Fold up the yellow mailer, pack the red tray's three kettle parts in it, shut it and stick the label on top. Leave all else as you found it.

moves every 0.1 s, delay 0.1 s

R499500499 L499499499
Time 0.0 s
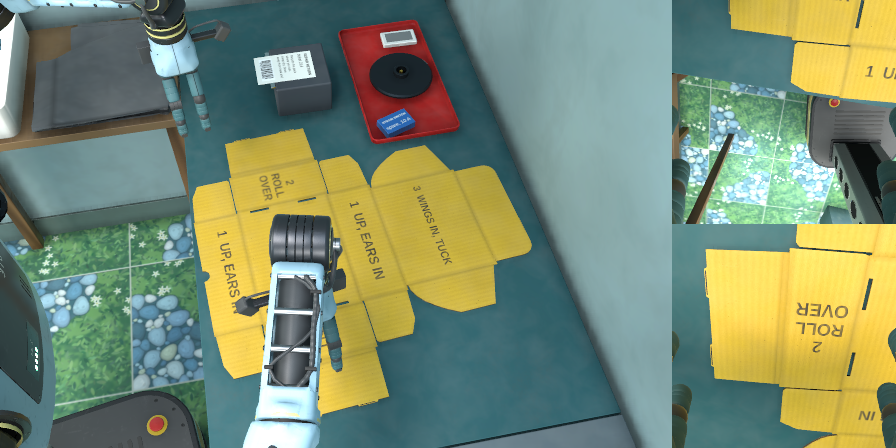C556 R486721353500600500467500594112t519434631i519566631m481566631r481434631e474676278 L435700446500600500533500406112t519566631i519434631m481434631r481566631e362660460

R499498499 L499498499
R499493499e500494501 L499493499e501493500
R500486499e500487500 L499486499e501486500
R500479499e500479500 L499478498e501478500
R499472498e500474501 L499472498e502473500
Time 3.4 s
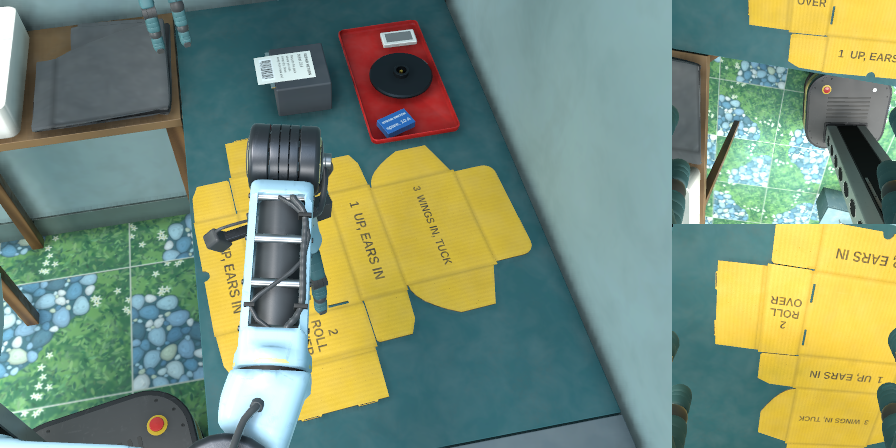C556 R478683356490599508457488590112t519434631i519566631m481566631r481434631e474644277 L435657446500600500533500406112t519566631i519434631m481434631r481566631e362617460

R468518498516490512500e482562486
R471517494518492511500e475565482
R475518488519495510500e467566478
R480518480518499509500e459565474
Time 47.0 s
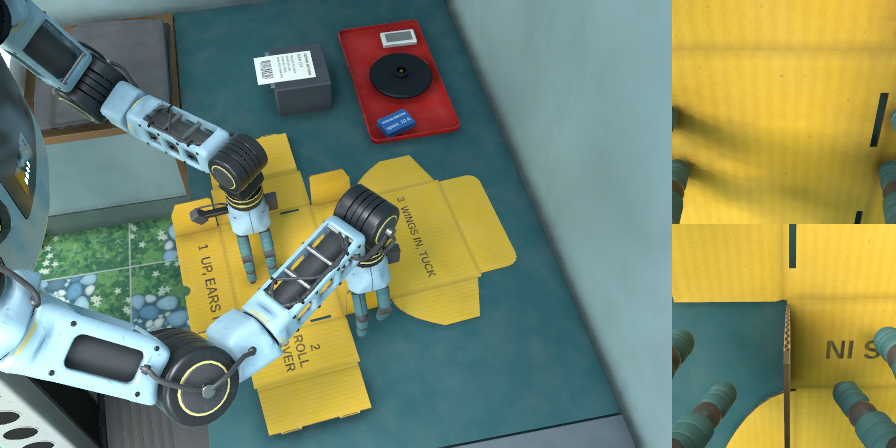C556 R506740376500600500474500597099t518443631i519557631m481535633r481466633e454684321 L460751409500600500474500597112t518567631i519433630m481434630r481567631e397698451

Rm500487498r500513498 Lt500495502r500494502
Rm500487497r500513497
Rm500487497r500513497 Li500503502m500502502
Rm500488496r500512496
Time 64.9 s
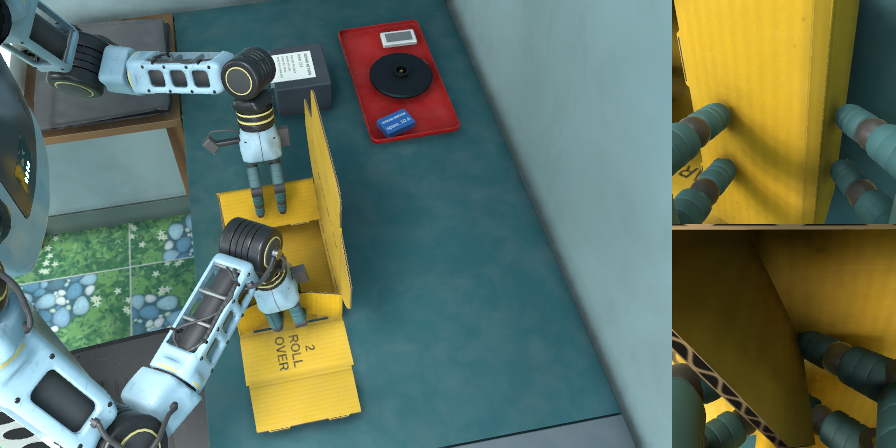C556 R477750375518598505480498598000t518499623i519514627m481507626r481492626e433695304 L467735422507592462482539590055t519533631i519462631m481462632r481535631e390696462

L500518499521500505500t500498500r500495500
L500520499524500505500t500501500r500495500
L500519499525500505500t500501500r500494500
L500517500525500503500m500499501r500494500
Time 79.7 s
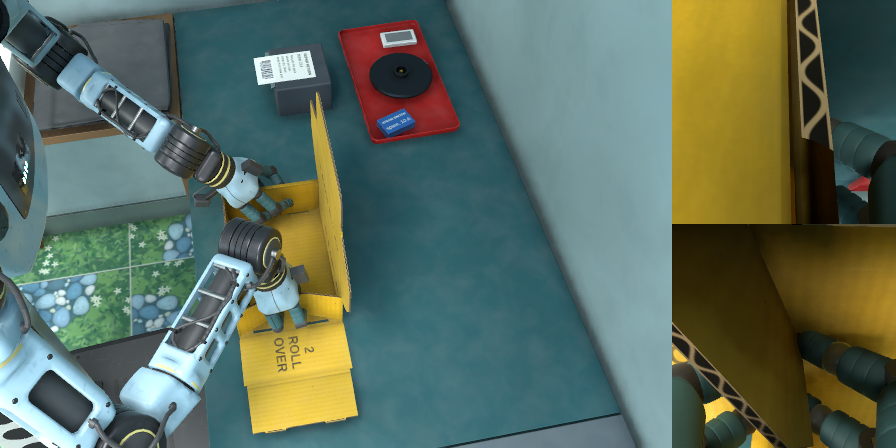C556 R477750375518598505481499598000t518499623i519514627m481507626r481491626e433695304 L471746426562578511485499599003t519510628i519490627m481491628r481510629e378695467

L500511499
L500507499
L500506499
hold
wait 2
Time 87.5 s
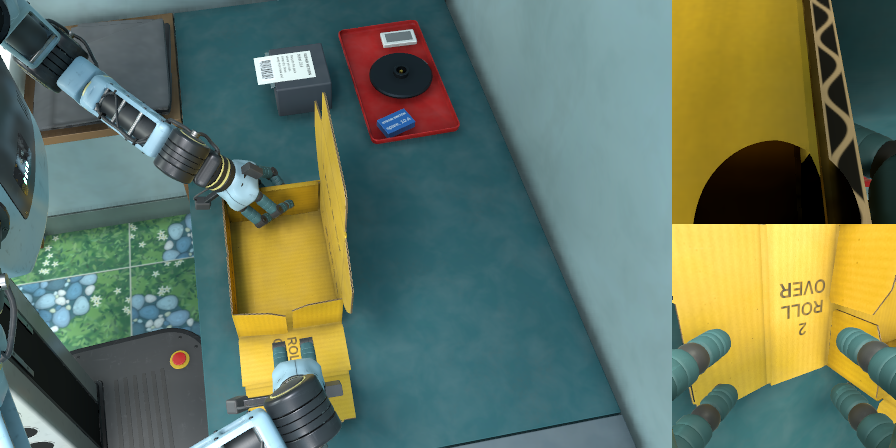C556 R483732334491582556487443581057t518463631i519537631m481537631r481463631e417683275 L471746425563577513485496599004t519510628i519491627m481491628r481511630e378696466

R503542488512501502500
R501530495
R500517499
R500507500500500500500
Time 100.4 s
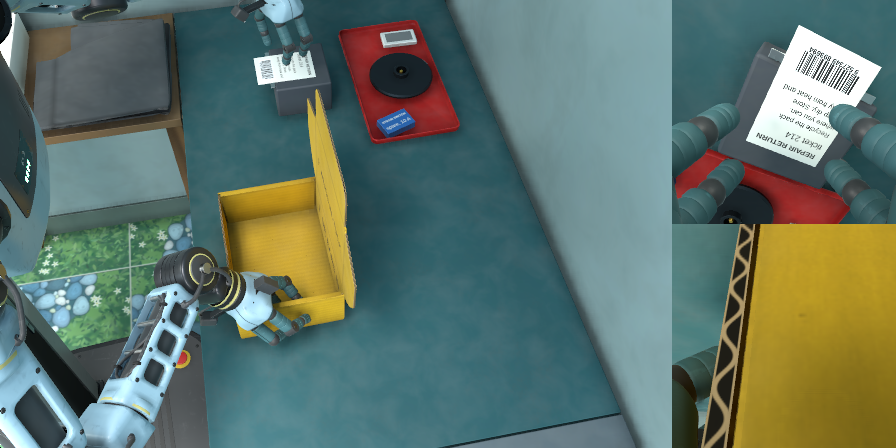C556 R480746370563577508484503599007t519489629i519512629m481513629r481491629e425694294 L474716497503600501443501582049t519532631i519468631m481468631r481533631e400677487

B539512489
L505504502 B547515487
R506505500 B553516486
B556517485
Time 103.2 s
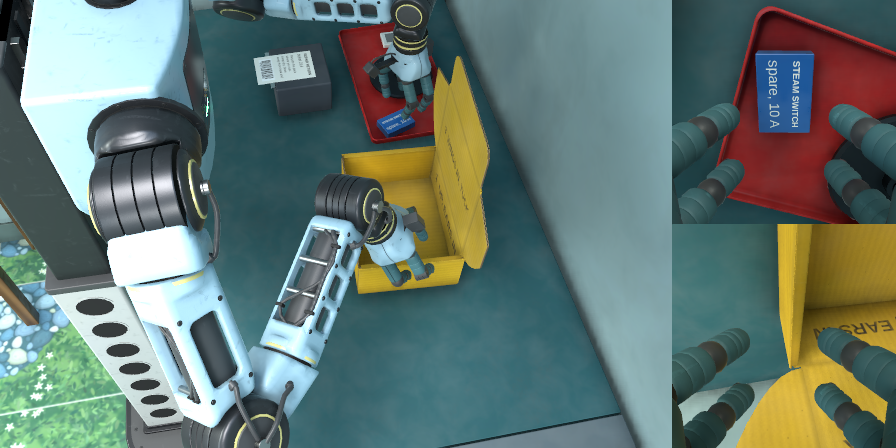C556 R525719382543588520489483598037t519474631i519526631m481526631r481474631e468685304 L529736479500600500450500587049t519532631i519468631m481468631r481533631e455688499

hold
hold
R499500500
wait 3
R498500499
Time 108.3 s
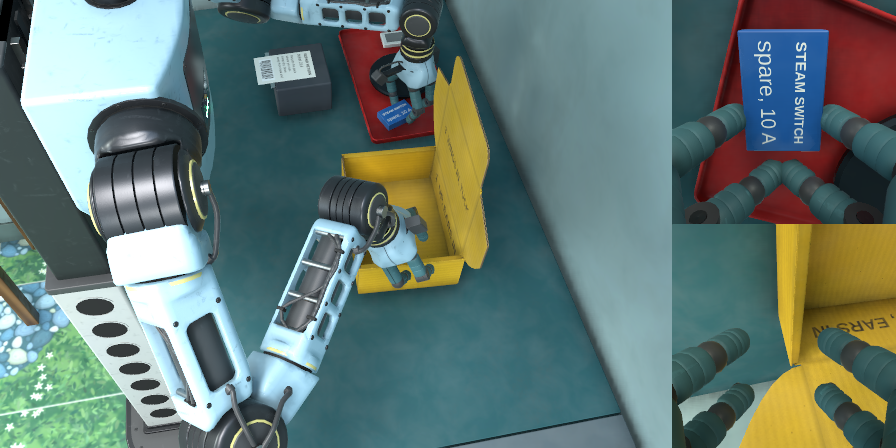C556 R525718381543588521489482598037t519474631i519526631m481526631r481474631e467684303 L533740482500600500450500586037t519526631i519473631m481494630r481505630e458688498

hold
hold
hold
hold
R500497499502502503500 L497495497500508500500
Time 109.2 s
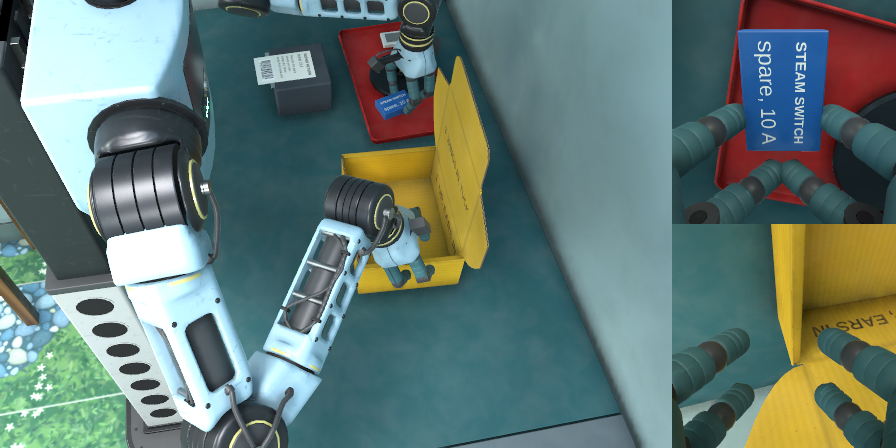C556 R525717381538590524495476597037t519474631i519526631m481526631r481474631e468684303 L531735481500600500464500593037t519526631i519473631m481494630r481505630e457686500

R503492495507509511500 L491487493500525500500
R503492495508509511500 L491487492499526500500
R502492495508509511500 L491487492499526500500
R502492495508509511500 L491487492499526500500
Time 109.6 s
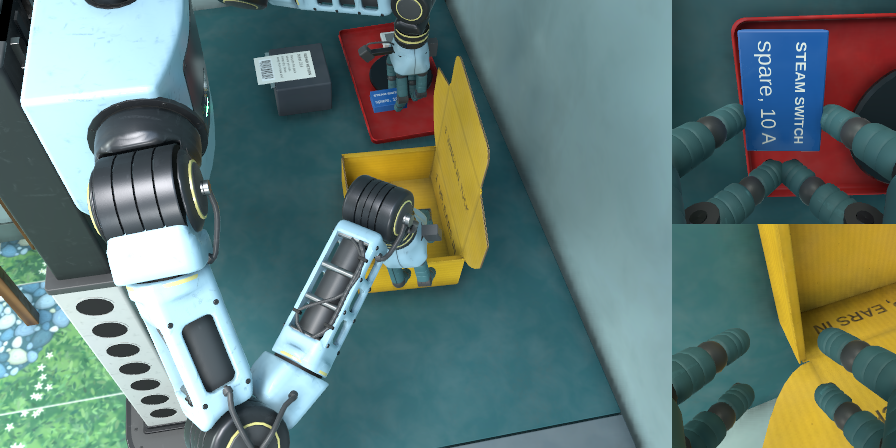C556 R526715379530591528508469595037t519474631i519526631m481526631r481474631e468684303 L528731479500600500491500600037t519526631i519473631m481494630r481505630e456684503

R502492495508509511500 L490487493500525500500
R502492495508509511500 L490487492500525500500
R502491495507509511500 L491486493500525500500
R502492495507509511500 L491487492500525501500
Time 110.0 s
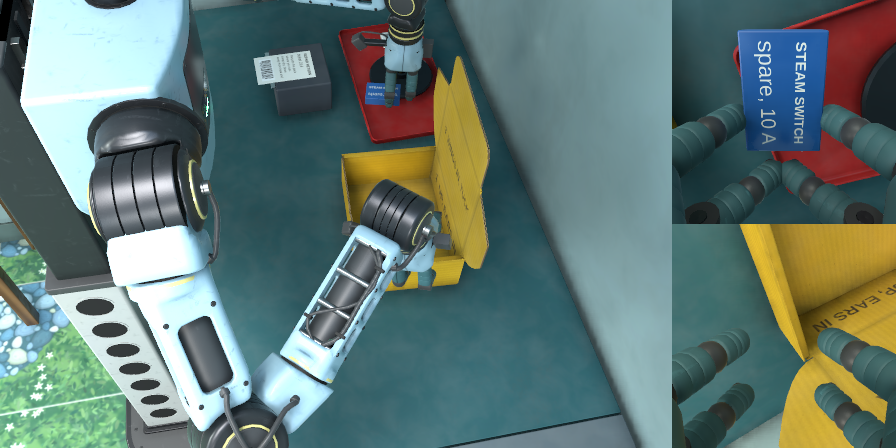C556 R527712378521592533521462590037t519474631i519526631m481526631r481474631e469684303 L526727476500600500518500598037t519526631i519473631m481494630r481505630e456682506

R502492496507509511500 L491487491500526501500e501496504
R503492496508508511500 L491488488500526500500e502497502
R503492495508508511500 L493489484500526500500
R502492495508508511500 L494492476500525500500
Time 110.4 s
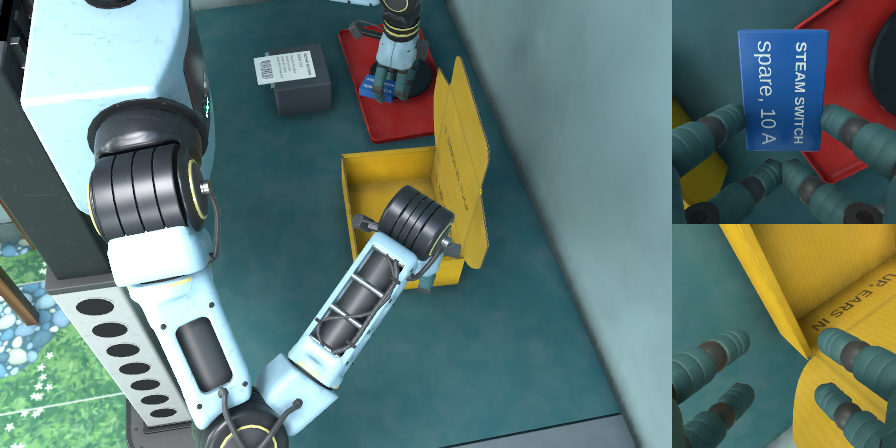C556 R528710377514591539534459584037t519474631i519526631m481526631r481474631e469685304 L523723473500600500545500589037t519526631i519473631m481494630r481505630e456681507

R502492495507509511500 L496495469500525500500
R502492495507509511500 L498498462499525500500
R502492495507509511500 L499499458499525500500
R502493495508509510500 L500500455499525500500
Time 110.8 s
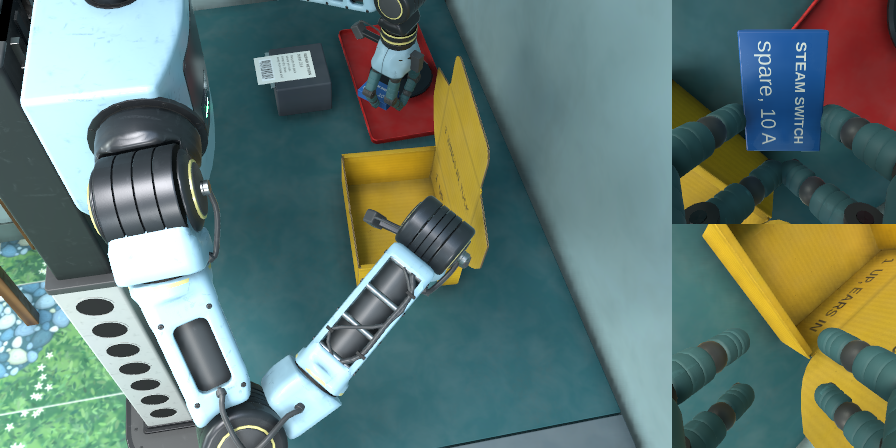C556 R529708375507589546547457577037t519474631i519526631m481526631r481474631e469685305 L522722464500600500568500574037t519526631i519473631m481494630r481505630e460682504

R503492495508509510500 L500500454500525500500
R502493495508509511500 L499500454500526500500
R502492495507509511500 L499500454500526500500
R502493495507509511500 L500500454499526500500
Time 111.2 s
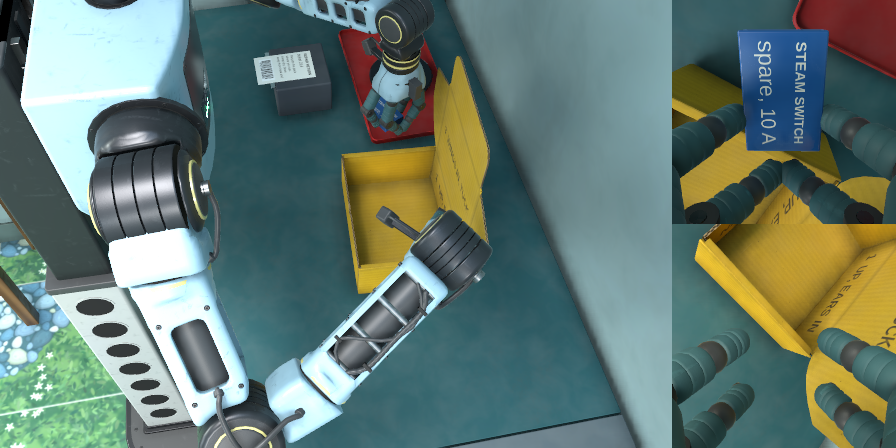C556 R530705374502585553559457568037t519474631i519526631m481526631r481474631e469686306 L522722449500600500585500552037t519526631i519473631m481494630r481505630e467683498

R502492495507509511500 L500500454499525500500
R502492496508509511500 L500501455499525500500
R501492496508509511500 L499504456500524499500
R502493496508509511500 L499517464500520499500
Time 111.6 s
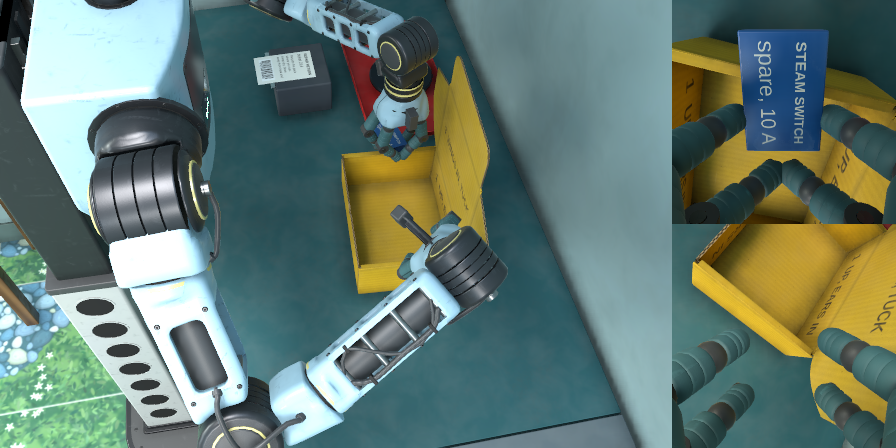C556 R531703372497580560571459558037t519474631i519526631m481526631r481474631e469687306 L522723435499600500596501527037t519526631i519473631m481494630r481505630e473683490

R501493495507509511500 L499533474500514499500
R502493495507508511500 L499546486499508500500
R501492496507508511500 L499552494499504500500
R502492497508509511500 L499550499
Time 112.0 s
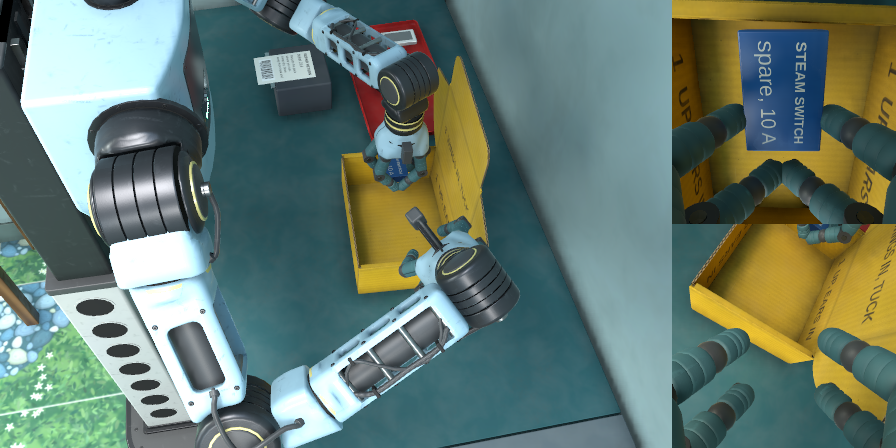C556 R531701371494574567580464547037t519474631i519526631m481526631r481474631e468687307 L522733426499600500599501511037t519526631i519473631m481494630r481505630e474684485

R502492497508509511500 L498545501e490511493
R501493496508509511500 L498535501
R501493496507508510500 L498525501
R500495497505506507500 L498515501500500499500
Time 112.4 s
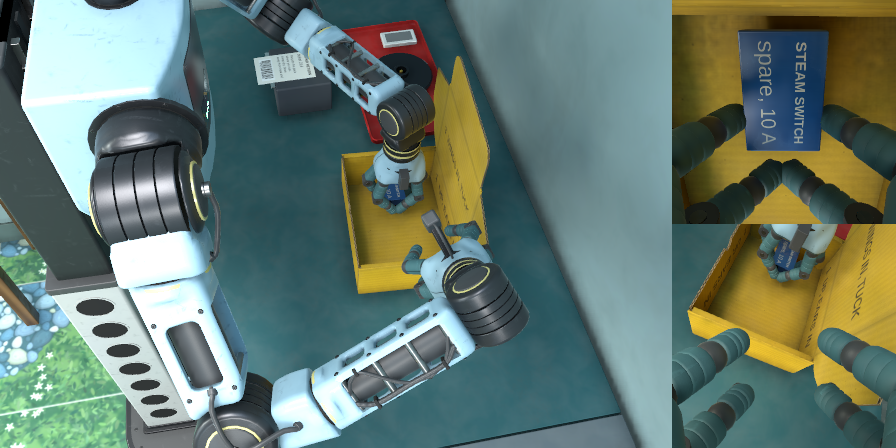C556 R532698370492567574588470536037t519474631i519526631m481526631r481474631e468688308 L522746426499600500599501511037t519526631i519473631m481494630r481505630e471687483

L499507501
hold
hold
R499499501
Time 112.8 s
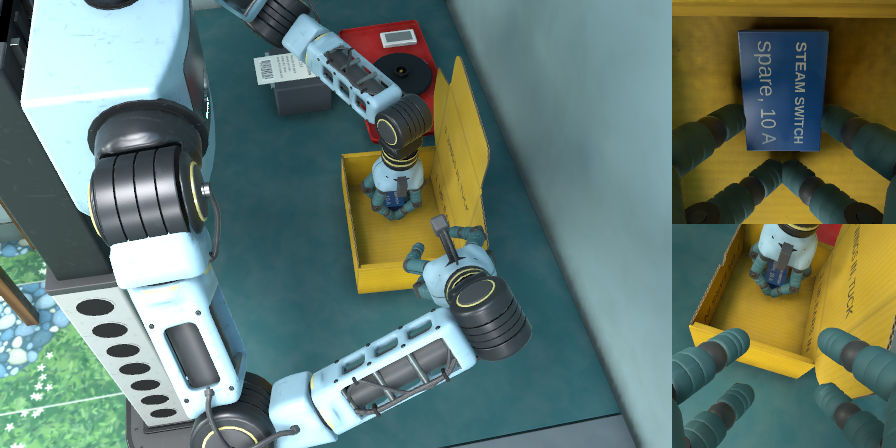C556 R532697369492564576591474532037t519474631i519526631m481526631r481474631e467689308 L522749426500600500599500510037t519526631i519473631m481494630r481505630e471688483

hold
hold
hold
R499499501 L499499501
R499498501 L499499502
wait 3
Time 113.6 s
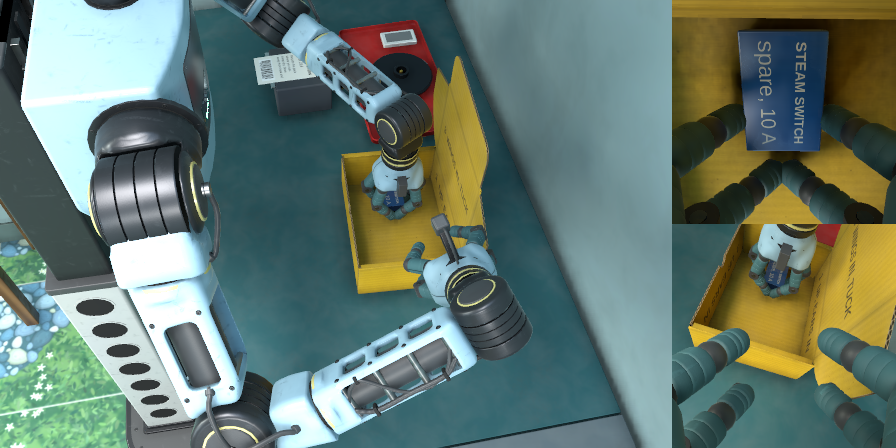C556 R532697369492564576591474532037t519474631i519526631m481526631r481474631e468689308 L522749426500600500599500511037t519526631i519473631m481494630r481505630e471688483

L499499500t500493499i500512497m500510496r500490495
L499498500t500498500i500504500m500503499r500497499
Lt500501500i500499500m500499500r500501500
Lt500503500i500497500m500497500r500503500
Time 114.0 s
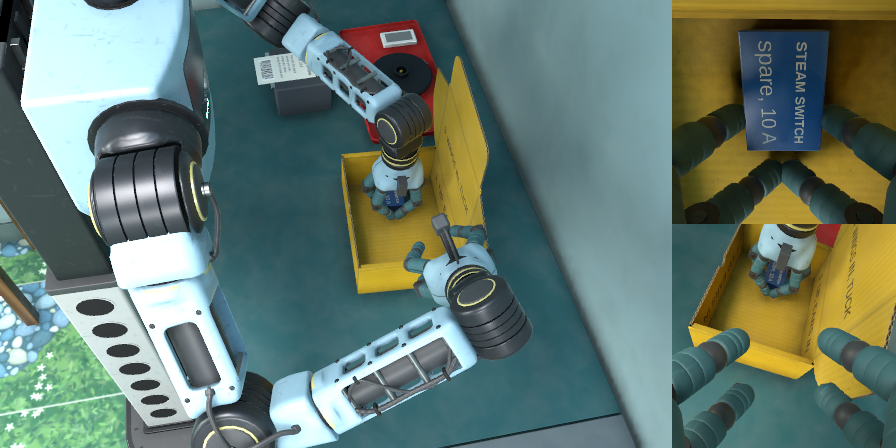C556 R532697369492564576591474532037t519474631i519526631m481526631r481474631e468689308 L522749426500600500599500511039t519527631i519472631m481492631r481506631e471688483

Lt500505500i500495500m500495500r500505500
Lt500511500i500489500m500478500r500522500
Lt500507500i500493500r500523500
Lt500501500i500499500m500483500r500519500
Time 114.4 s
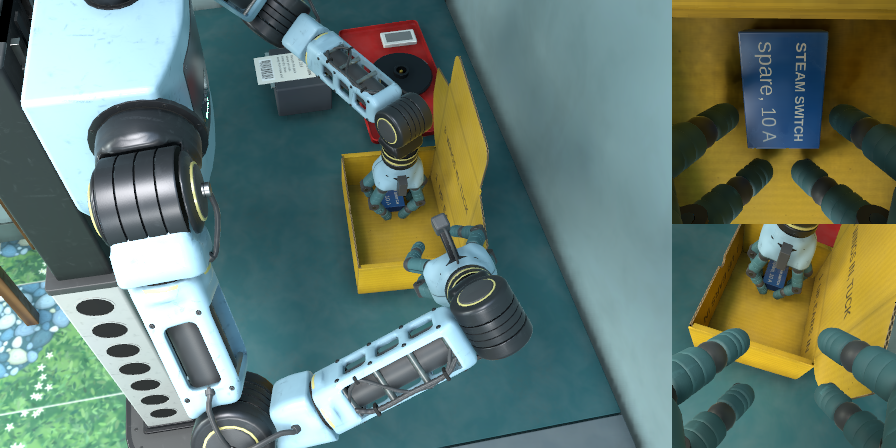C556 R532697369492564576591474532037t519474631i519526631m481526631r481474631e468689308 L522749426500600500599500511056t519536631i519464631m481477631r481522631e471688483

L499496501t500496500i500504500m500491500r500511500
L499477501i500504500r500505500
L499455501
L499437503500499500500
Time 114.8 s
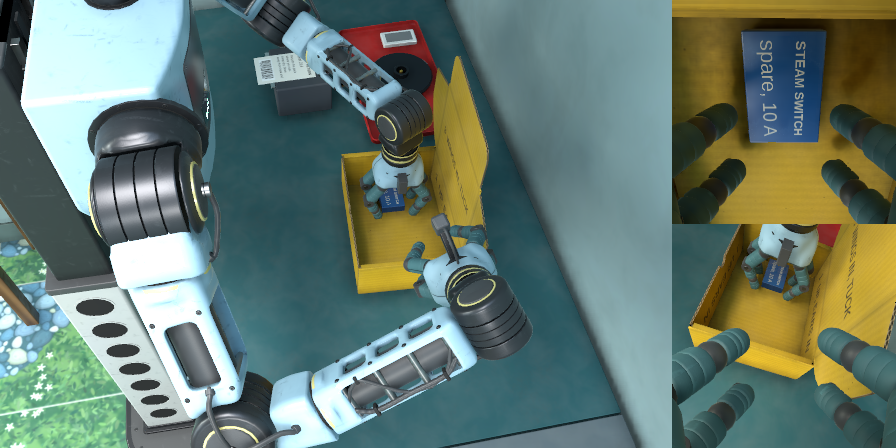C556 R532697369492564576591474532037t519474631i519526631m481526631r481474631e468689308 L522743426500600500599500511049t519532631i519467631m481468631r481532631e471687484

L498432506500497500500
L496445517500491500500
L494463529500484501500
L492481539500478501500
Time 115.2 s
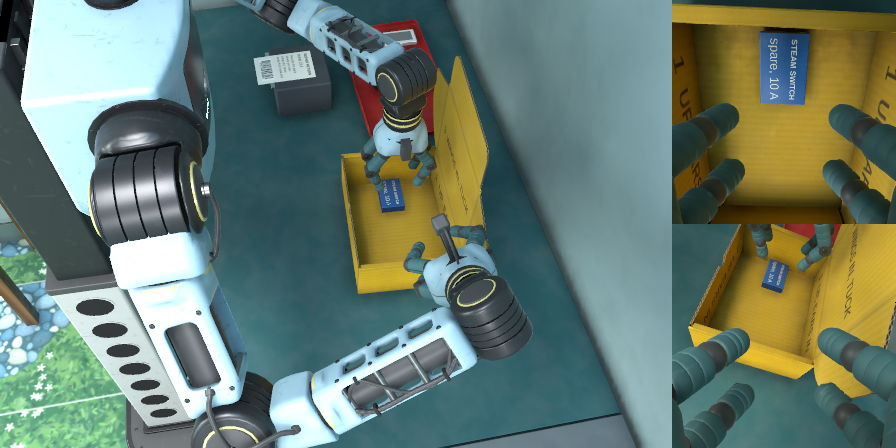C556 R532697369492564576591474532037t519474631i519526631m481526631r481474631e468689308 L522725430501600499598500518049t519532631i519467631m481468631r481532631e473683489

L492491544500475501500e484493531
L492496545501474501500e482492532
L492498546501474500500
L492499545501474501500
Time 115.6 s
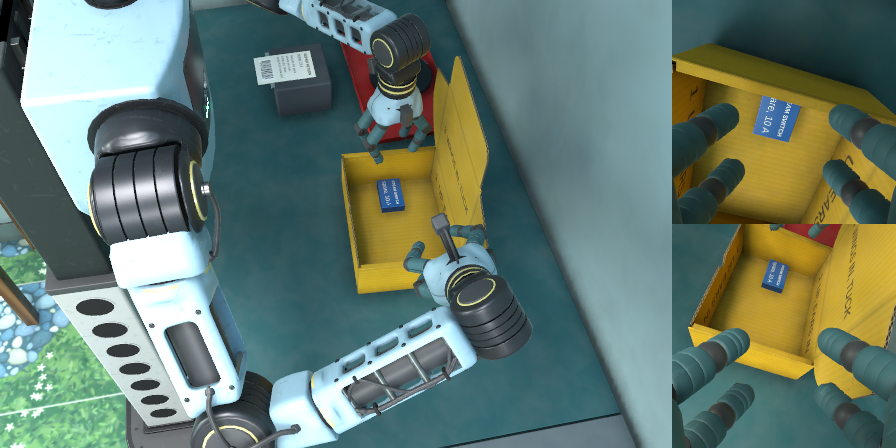C556 R532697369492564576591474532037t519474631i519526631m481526631r481474631e468688308 L520723444500600500590500544049t519532631i519467631m481468631r481532631e467682498

L492499545500474500500
L492499545500474500500
L492499545500474500500
L493499545500474500500
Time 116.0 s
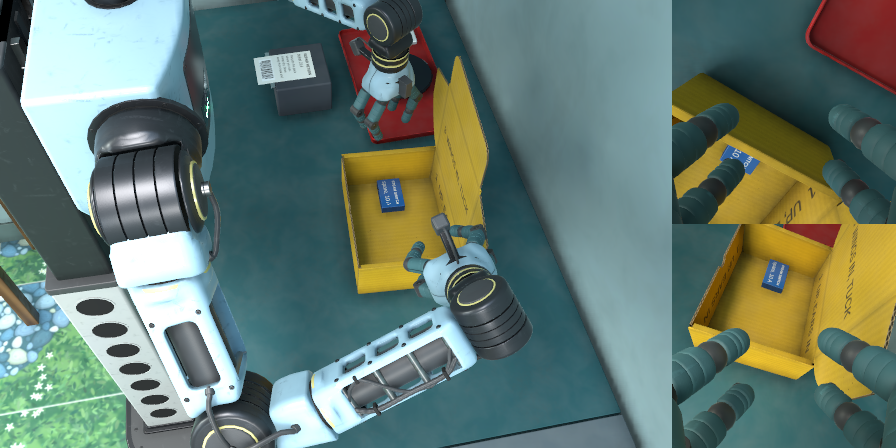C556 R532697369492564576591474532037t519474631i519526631m481526631r481474631e468688308 L518723458500600499574500568049t519532631i519467631m481468631r481532631e459680507

L494499545501474501500
L496499543501474501500
L499500542501474500500
L503500541500474500500
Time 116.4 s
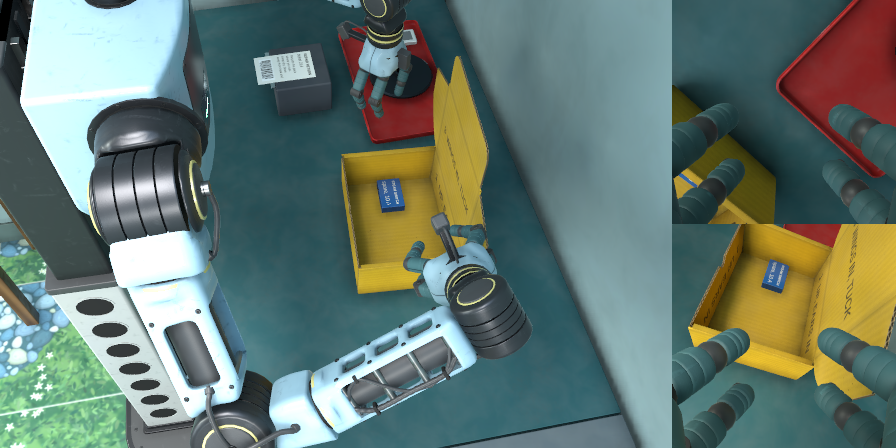C556 R532697369492564576591474532037t519474631i519526631m481526631r481474631e468688308 L517723472500600500551500586049t519532631i519467631m481468631r481532631e453677513

L506500539500475500500
L510500538500475500500
L512500537501474500500
L513500537501474500500
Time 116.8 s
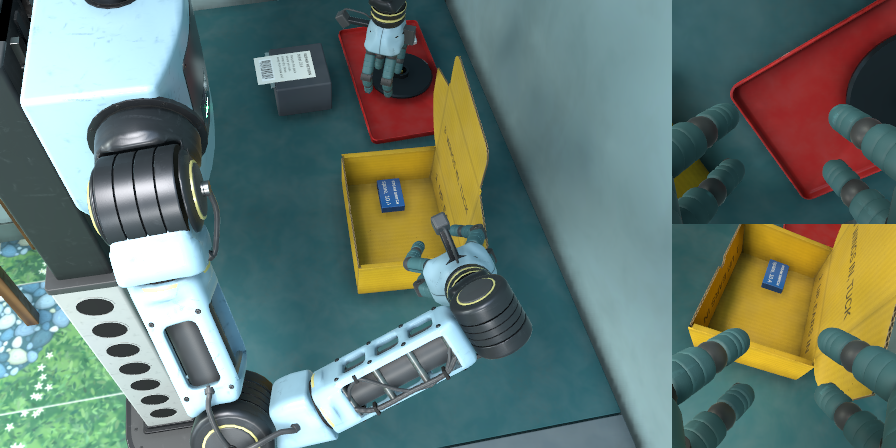C556 R532697369492564576591474532037t519474631i519526631m481526631r481474631e468688308 L520723484500600499526501597049t519532631i519467631m481468631r481532631e450675515

L514500537501474500500
L513500536501474500500
L513500536501474500500
L513500536501474499500
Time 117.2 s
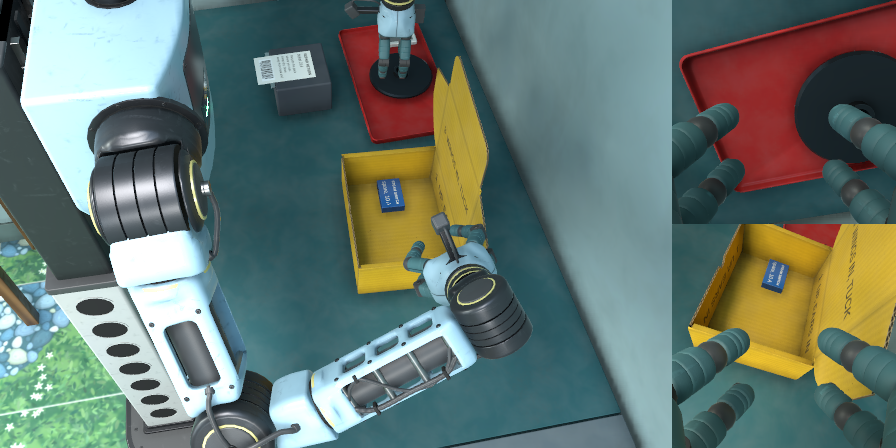C556 R532697369492564576591474532037t519474631i519526631m481526631r481474631e468688308 L524723495499600500498500600049t519532631i519467631m481468631r481532631e451674516

L514501536500474499500
L514502536500474499500
L513506535500475500500
L511521530501479500500
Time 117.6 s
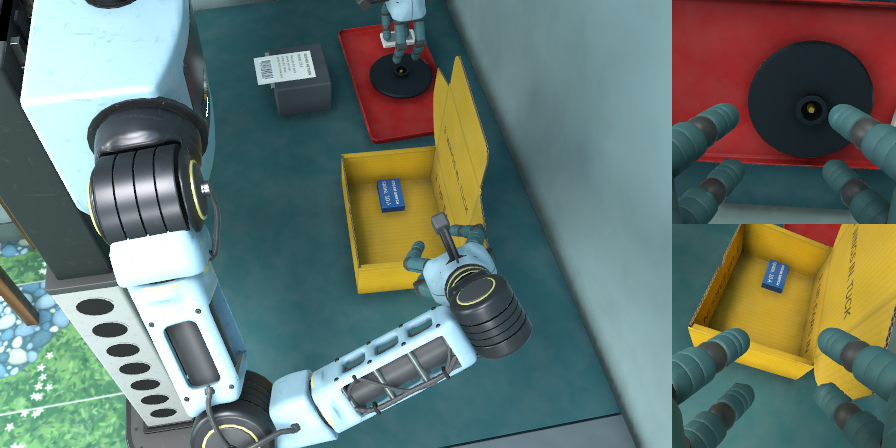C556 R532697369492564576591474532037t519474631i519526631m481526631r481474631e468688308 L529724507500600499470501595049t519532631i519467631m481468631r481532631e453674515

L508534523501484500500
L504532514501490500500
hold
L500508502
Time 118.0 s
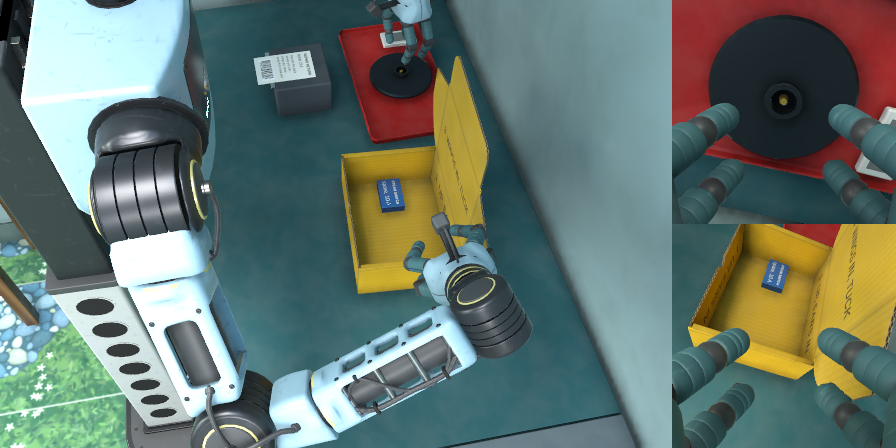C556 R532697369492564576591474532037t519474631i519526631m481526631r481474631e468688308 L532733513499600499456500590049t519532631i519467631m481468631r481532631e455676513

hold
hold
R499500500
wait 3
L499499499
hold
hold
L504513501500500499500
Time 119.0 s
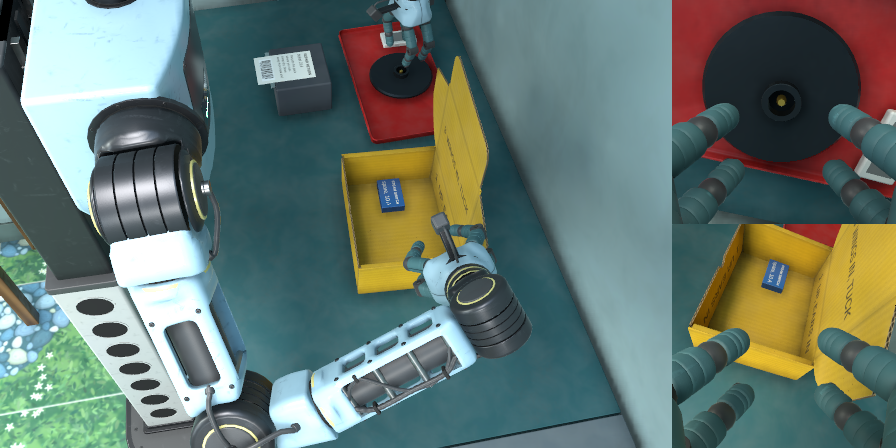C556 R532697370492564576591474532037t519474631i519526631m481526631r481474631e468689308 L532734513499600500456500590049t519532631i519467631m481468631r481532631e455676513

L509526502
L509532502
L506529501
L502523501
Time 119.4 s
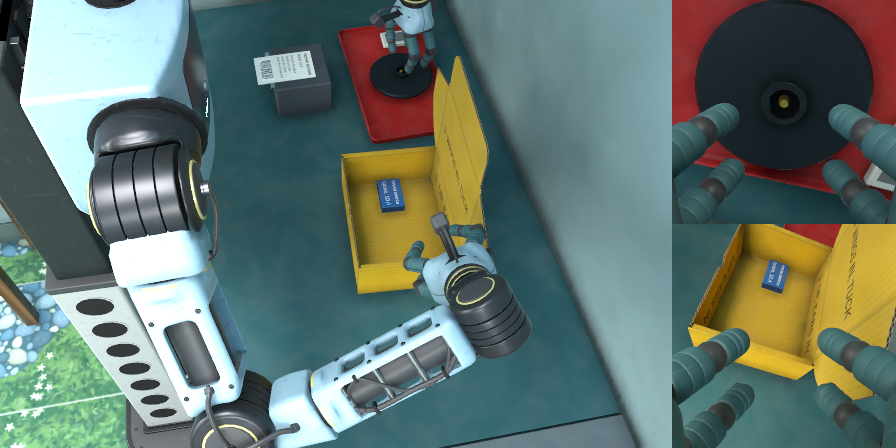C556 R532697370492564576591474532037t519474631i519526631m481526631r481474631e468688308 L534741513500600499456500590049t519532631i519467631m481468631r481532631e458678509

L500517500
L499511500
hold
hold
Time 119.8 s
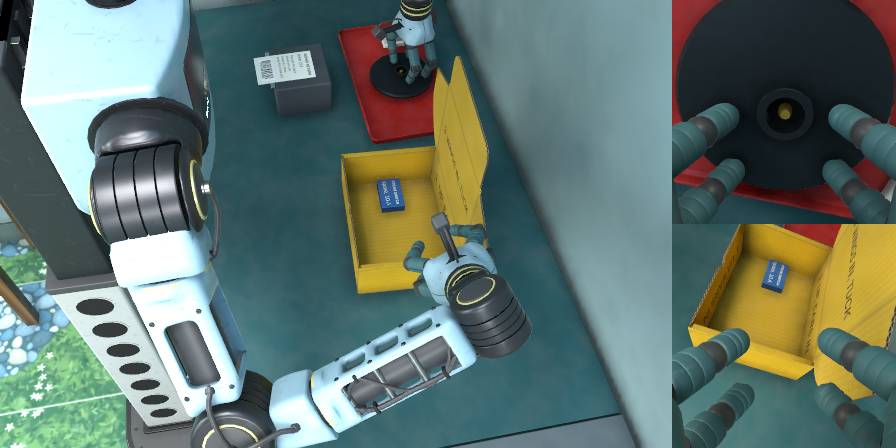C556 R532697369492564576591474532037t519474631i519526631m481526631r481474631e467688308 L535746513500600500456500590049t519532631i519467631m481468631r481532631e459679508

hold
Lt500495500i500505500m500505500r500495500
L499501500500501500500
Lt500495500i500505500m500505500
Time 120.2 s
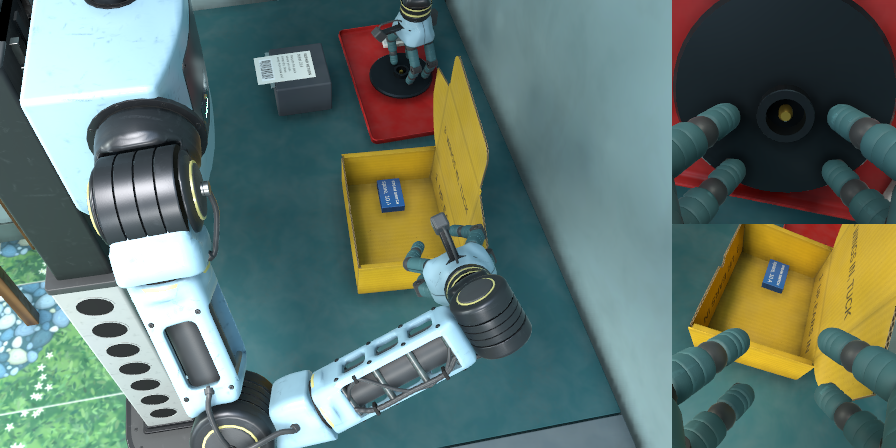C556 R532697369492564576591474532037t519474631i519526631m481526631r481474631e468688308 L535746513500600500456500590044t519529631i519470631m481471631r481530631e459679508

Lt500495500i500505500m500505500r500495500
Lt500495500i500505500m500505500r500495500
Lt500495500i500505500m500505500r500495500
Lt500495500i500506500m500506500r500495500
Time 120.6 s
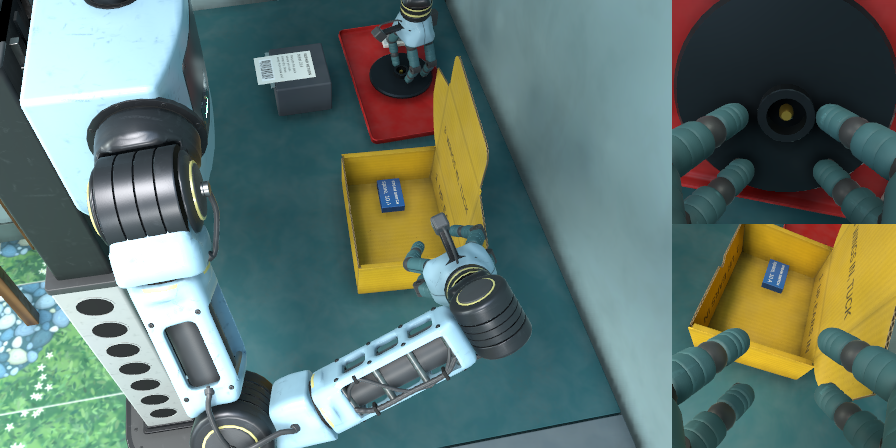C556 R532697369492564576591474532037t519474631i519526631m481526631r481474631e468688308 L535746513500600500457500590035t519524631i519473631m481475631r481525631e459679508

Lt500495500i500506500m500505500r500495500
Lt500501500i500506500m500506500r500495500
Lt500501500i500506500m500506500r500495500
Li500506500m500506500r500495500
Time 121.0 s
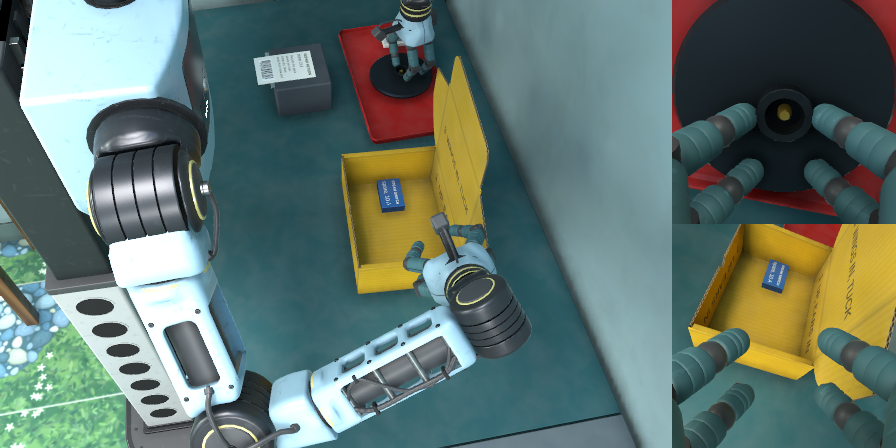C556 R532697369492564576591474532037t519474631i519526631m481526631r481474631e468688308 L535746513500600500457500590029t519523631i519479631m481481631r481519631e459678508

Li500506500m500506500r500495500
Li500501500m500506500r500495500
Lm500506500r500495500
Lm500506500r500495500
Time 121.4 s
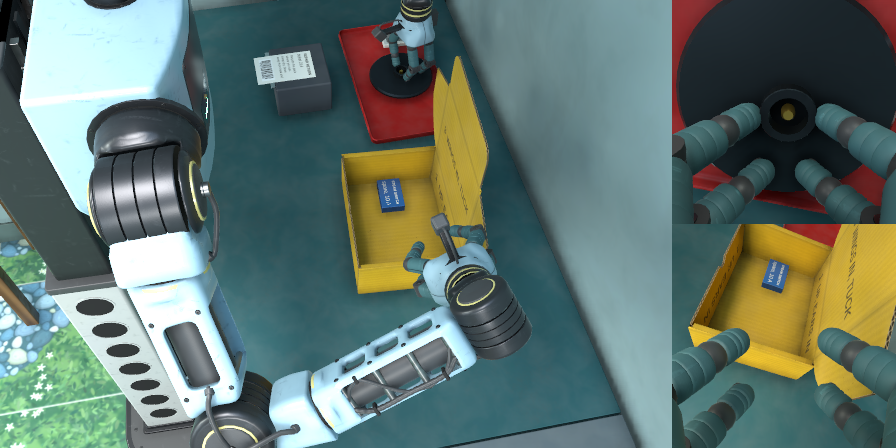C556 R532697369492564576591474532037t519474631i519526631m481526631r481474631e468688308 L535746513500600499457501590029t519524631i519480632m481488631r481513631e459678508

Lm500506500r500495500
Lm500506500r500495500
Lr500495500
Lr500495500
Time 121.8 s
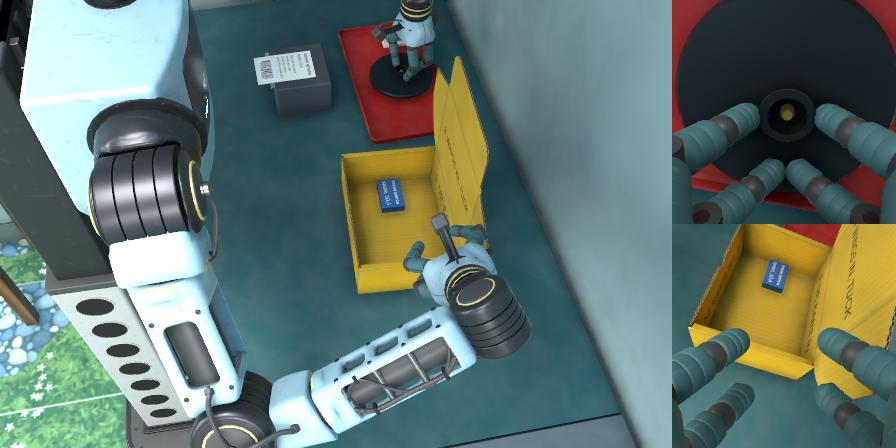C556 R532697369492564576591474532037t519474631i519526631m481526631r481474631e468688308 L535746513500600500457500590029t519524631i519479632m481494632r481508631e459678508

Lt500494498i500510497m500508496r500493496
Lt500488496i500518493m500516491r500485492
Lt500484494i500525489m500522486r500479487
L498500500t500485495i500523490m500521487r500480488
L498498500
L498493500
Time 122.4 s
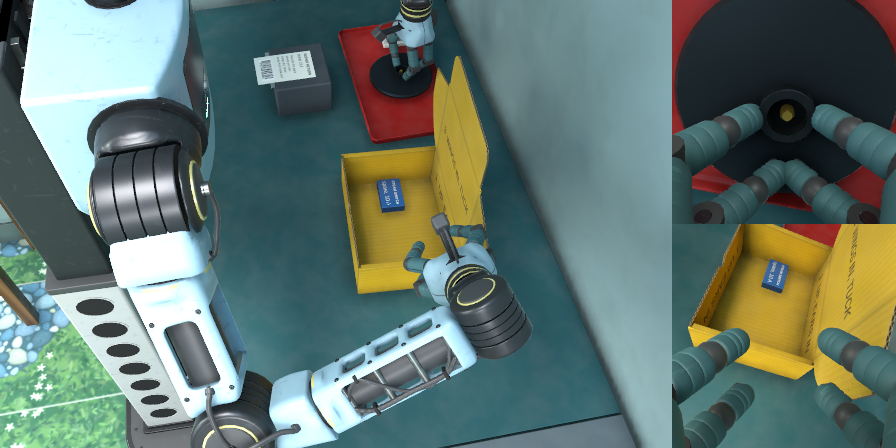C556 R532697369492564576591474532037t519474631i519526631m481526631r481474631e468689308 L535747513500600500457501590025t519522630i519481631m481496630r481506630e459679508

L499476500
L499460500
L499462500
L499475500
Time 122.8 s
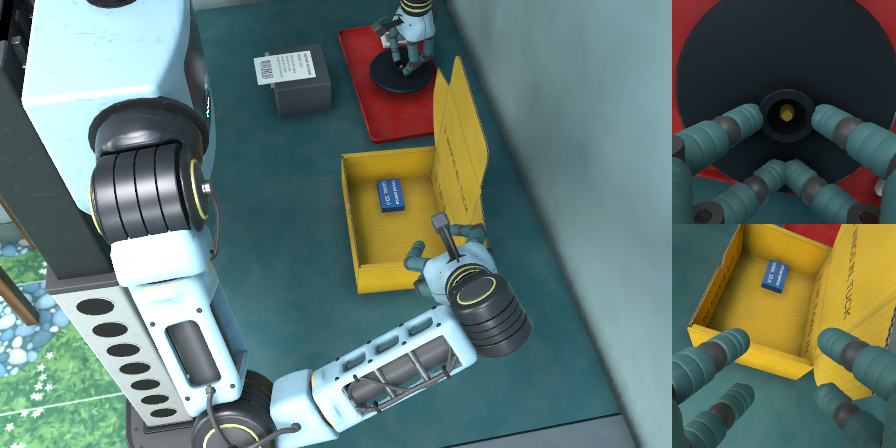C556 R532697370492564576591474532037t519474631i519526631m481526631r481474631e467689308 L535739514501600500457500590025t519522630i519481631m481496630r481506630e458677511

hold
hold
hold
hold
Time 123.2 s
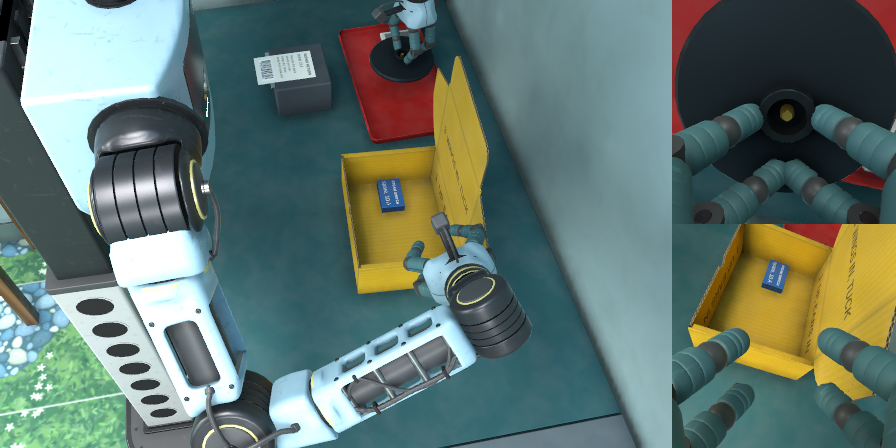C556 R532697370492564576591474532037t519474631i519526631m481526631r481474631e468688308 L535735514500600500457500590025t519522630i519481631m481496630r481506630e458676511

L489489480500497500500
L480480461500495500500
L473473446500493500500e479510501
L470470439500492500500
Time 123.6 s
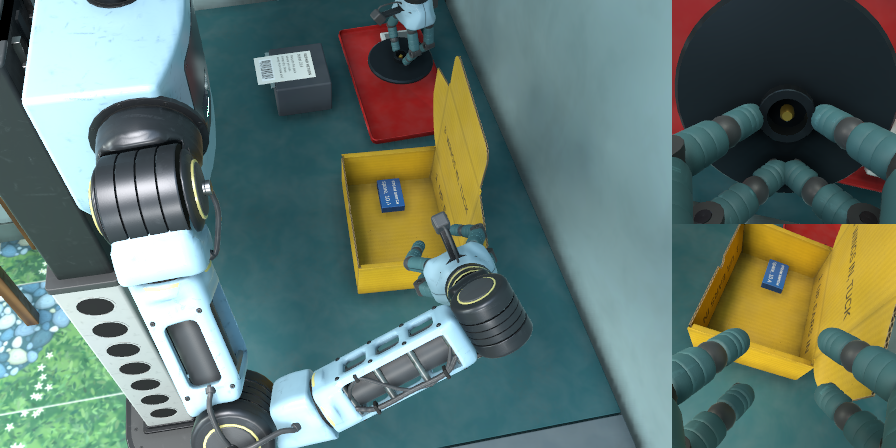C556 R532697370492564576591474532037t519474631i519526631m481526631r481474631e467689308 L532732507501600500454500589025t519522630i519481631m481496630r481506630e454677512

L470470437500492501500
L472472435499492501500
L479477432499493501500e506505492
L486482428499494501500e517501492
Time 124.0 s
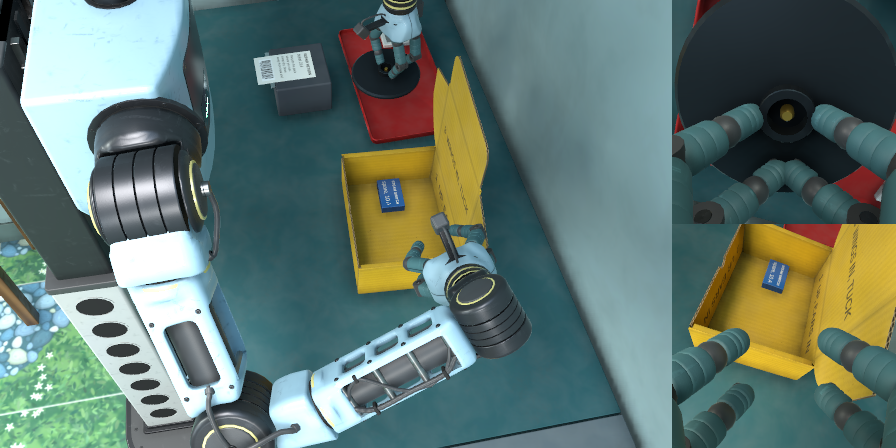C556 R532697369492564576591474532037t519474631i519526631m481526631r481474631e468689308 L523723488501600501447500585025t519522630i519481631m481496630r481506630e451680511

L494488426499495501500e528499488
L500494425499496501500e536500482
L505498424499496500500e540500476
L507499424499496500500e542501469
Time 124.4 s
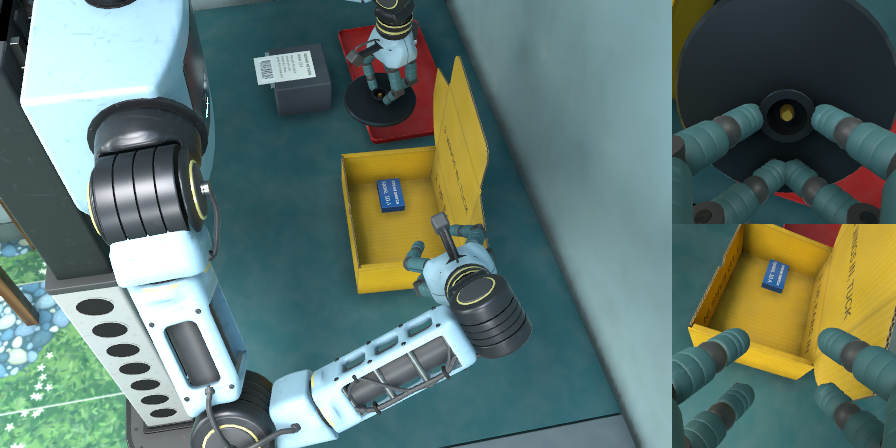C556 R532697369492564576591474532037t519474631i519526631m481526631r481474631e468689308 L521720465500600500442500581024t519522630i519481631m481496630r481506630e460680506

L508499424499496500500e543499465
L508500424500497500500e541500459
L508500424500497500500
L508500424500497500500
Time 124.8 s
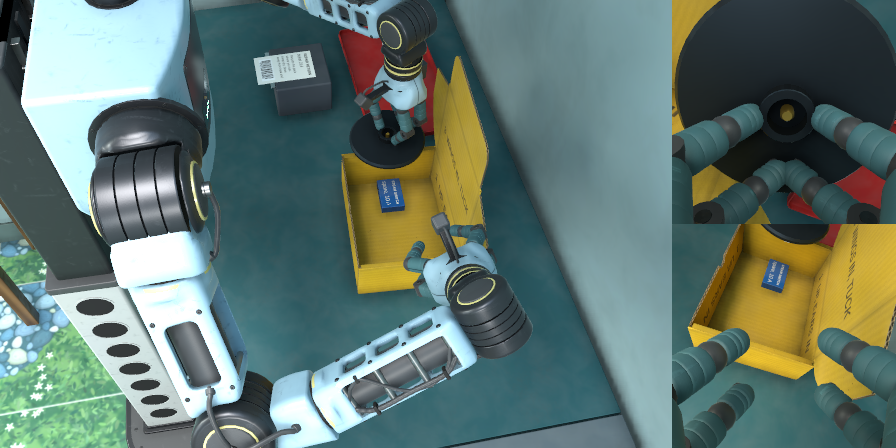C556 R532697369492564576591474532037t519474631i519526631m481526631r481474631e468689308 L523720442500600501439499579024t519522630i519481631m481496630r481506630e473681493

L508500425499496500500
L507502427
L506515440499497499500
L504529456
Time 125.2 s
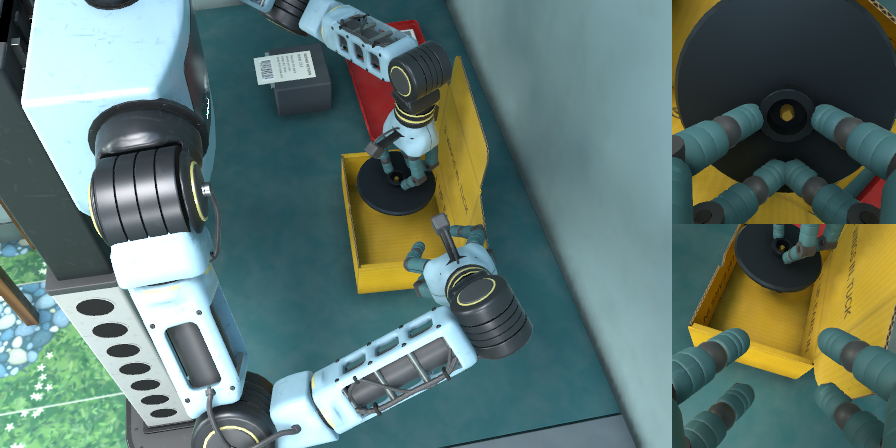C556 R532697369492564576591474532037t519474631i519526631m481526631r481474631e468689308 L526721418499600501436499577024t519522630i519481631m481496630r481506630e481681476

L502544475
L500551488
L499551496
L499546500
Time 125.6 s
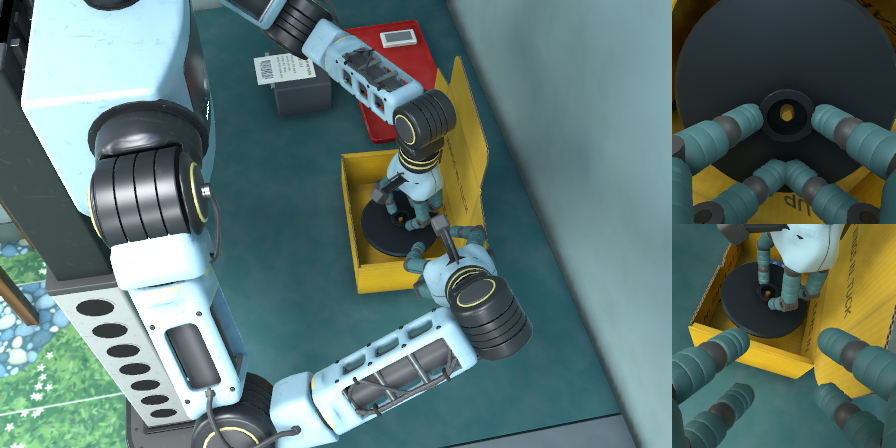C556 R532697369492564576591474532037t519474631i519526631m481526631r481474631e468689308 L527734409500600501435499576024t519522630i519481631m481496630r481506630e479684469

L499537501
L499527501
hold
L499507501
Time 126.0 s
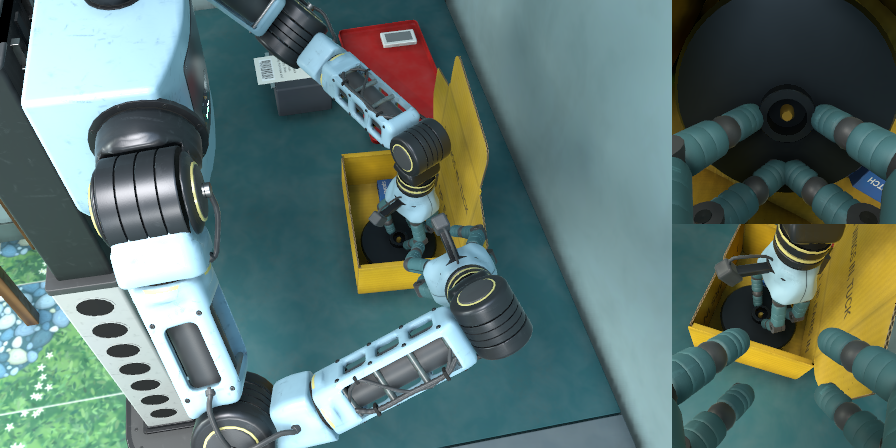C556 R532697369492564576591474532037t519474631i519526631m481526631r481474631e468689308 L527746409500600500435500576024t519522630i519481631m481496630r481506630e478686468

hold
hold
hold
L499500501t500489497i500517493m500516491r500485492
